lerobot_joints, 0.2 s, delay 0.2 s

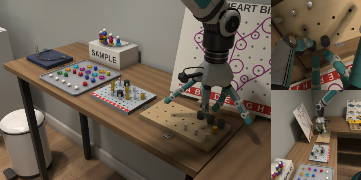R joints 21 63 67 0 50 -34, 685 -235 861, 0 0 -100, 97 24 0, 29, tips 0 -23 147, 112 -36 130, 13 18 147, -13 18 147, -112 -36 129. Torso joints 756. Base. Camera 53 -538 1280, 64 60 -47, 68 -73 -1
{"j1.pos": 20.6, "j2.pos": 63.2, "j3.pos": 67.2, "j4.pos": 0.1, "j5.pos": 49.7, "j6.pos": -34.3, "grip.pos": 18, "thumb_x.pos": 0.0, "thumb_y.pos": -22.8, "thumb_z.pos": 146.8, "index_x.pos": 112.2, "index_y.pos": -36.4, "index_z.pos": 129.6, "middle_x.pos": 13.3, "middle_y.pos": 18.4, "middle_z.pos": 147.3, "ring_x.pos": -13.0, "ring_y.pos": 18.0, "ring_z.pos": 147.2, "little_x.pos": -112.4, "little_y.pos": -36.4, "little_z.pos": 129.2, "t1.pos": 755.6, "forward.pos": 0.0, "left.pos": 0.0, "turn_left.pos": 0.0}

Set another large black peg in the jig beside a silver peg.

{"j1.pos": 21.5, "j2.pos": 66.1, "j3.pos": 64.7, "j4.pos": 0.1, "j5.pos": 48.9, "j6.pos": -34.3, "grip.pos": 18, "thumb_x.pos": 0.0, "thumb_y.pos": -22.9, "thumb_z.pos": 146.8, "index_x.pos": 112.5, "index_y.pos": -36.5, "index_z.pos": 129.4, "middle_x.pos": 12.9, "middle_y.pos": 17.8, "middle_z.pos": 147.3, "ring_x.pos": -12.5, "ring_y.pos": 17.5, "ring_z.pos": 147.2, "little_x.pos": -112.1, "little_y.pos": -36.3, "little_z.pos": 129.5, "t1.pos": 755.6, "forward.pos": -0.1, "left.pos": 0.0, "turn_left.pos": 0.0}
